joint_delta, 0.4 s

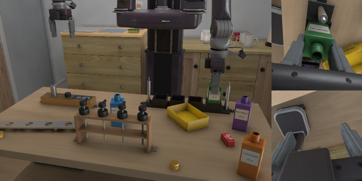R joints 35 21 21 107 0 30 -35, 355 -392 261, 0 0 -100, 0 -100 0, 94. L joints 22 48 28 87 -1 17 -106, 423 338 99, -1 0 -100, 99 11 -1, 47. Torso joints 836. Base. Camera 1369 354 453, -87 -32 -38, -34 94 -2

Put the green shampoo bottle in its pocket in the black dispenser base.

L501503501498499498501516
